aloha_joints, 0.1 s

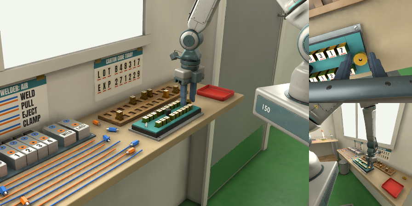R joints 75 44 12 118 -23 21 -153, 242 -397 807, 0 1 -100, -95 -31 0, 35. Torso joints 547. Base. Camera 930 763 1329, -40 -84 -37, -91 42 3
[1.314, 0.764, 0.207, 2.057, -0.402, 0.365, -2.672, 0.32, 0.547, 0.000, 0.000, 0.000]

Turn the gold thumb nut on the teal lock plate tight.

[1.301, 0.768, 0.193, 2.059, -0.409, 0.353, -2.662, 0.00, 0.547, 0.000, 0.000, 0.000]
